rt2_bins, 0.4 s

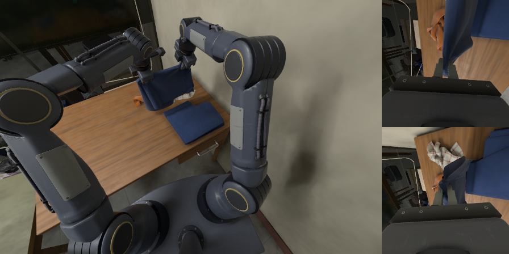R 663 -168 1079, 46 8 -88, -85 -24 -46, 10. L 612 30 1080, 45 12 -89, -86 -22 -47, 10. Base. Head -17 57. Camera 40 -21 1504, 51 -16 -84, -30 -96 0

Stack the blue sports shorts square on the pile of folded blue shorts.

0 136 95 126 127 124 128 239 136 95 126 128 124 128 243 128 128 128 128 128
